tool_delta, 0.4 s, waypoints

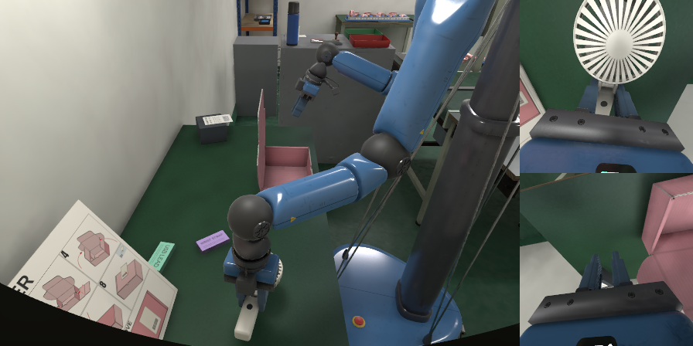R 132 487 1121, -40 91 3, -6 0 -100, 22. L -18 586 402, 0 100 -1, 97 0 -25, 31. Base. Camera 648, 0 56 83, 100 1 0

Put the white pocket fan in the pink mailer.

R499500501500500500500 L499498501500500500490 B545525473
